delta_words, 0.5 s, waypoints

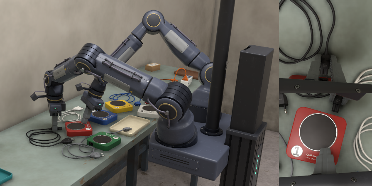R -194 774 1815, -32 94 -9, -55 -11 82, 0. L -319 798 1783, 0 100 -1, -26 1 97, 18. Camera 813, 2 33 94, 100 -6 0

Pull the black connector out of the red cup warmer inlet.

R down 1 tipaway 0 L left 1 up 2 tipaway 0 open 16
